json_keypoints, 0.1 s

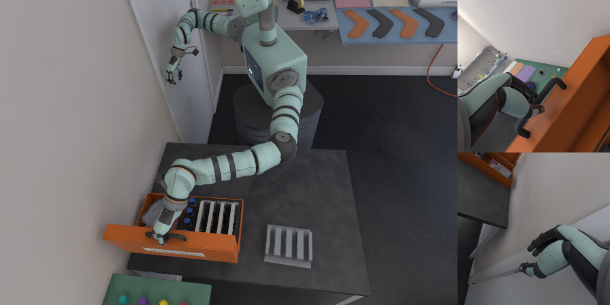R 426 -179 222, 0 -1 -100, 88 47 0, 24, tips 13 21 105, 18 57 105, 4 58 105. L 618 566 276, 17 4 -98, -67 -73 -14, 1, tips 13 -33 104, 17 -49 105, 3 -44 105. Base. Camera 475 886 1010, -14 -58 -80, -94 33 -8
{"right": {"points": [426.5, -178.3, 342.0, 407.0, -189.2, 222.1, 445.9, -168.6, 222.0], "thumb": [12.9, 20.8, 104.6], "index": [18.0, 57.2, 105.5], "middle": [3.5, 57.7, 105.2]}, "left": {"points": [596.9, 561.8, 394.1, 610.6, 558.2, 274.5, 624.9, 573.9, 277.6], "thumb": [12.8, -32.5, 104.2], "index": [16.8, -49.4, 105.1], "middle": [2.8, -43.7, 104.8]}, "base": [0.0, 0.0, 0.000]}

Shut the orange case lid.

{"right": {"points": [426.1, -178.9, 342.0, 406.6, -189.7, 222.0, 445.8, -169.0, 222.0], "thumb": [12.9, 20.7, 104.6], "index": [18.4, 56.8, 105.2], "middle": [3.6, 58.3, 105.0]}, "left": {"points": [588.7, 545.3, 399.1, 602.6, 542.2, 279.5, 616.0, 556.8, 282.4], "thumb": [13.2, -45.3, 99.3], "index": [17.1, -41.6, 102.7], "middle": [3.2, -40.3, 103.0]}, "base": [0.1, -0.1, 0.000]}
